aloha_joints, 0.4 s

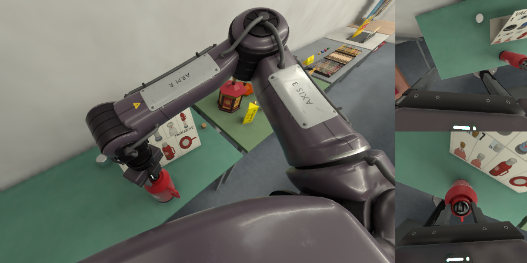R joints 112 0 -102 109 -71 16 152, 326 76 219, 0 0 -100, 74 -67 0, 47. L joints 10 146 -8 101 -84 55 94, 340 475 469, 0 0 -100, 0 -100 0, 110. Torso joints 775. Base. Head -18 52. Camera 126 -20 679, 58 -19 -79, -31 -95 0
[0.176, 2.549, -0.146, 1.755, -1.469, 0.962, 1.638, 1.00, 1.948, -0.007, -1.782, 1.900, -1.245, 0.285, 2.651, 0.43, 0.775, 0.000, 0.000, 0.000, -0.313, 0.908]

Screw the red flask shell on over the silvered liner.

[0.177, 2.549, -0.147, 1.755, -1.469, 0.962, 1.637, 1.00, 1.955, -0.011, -1.789, 1.901, -1.236, 0.290, 2.656, 0.55, 0.775, 0.000, 0.000, -0.001, -0.310, 0.908]
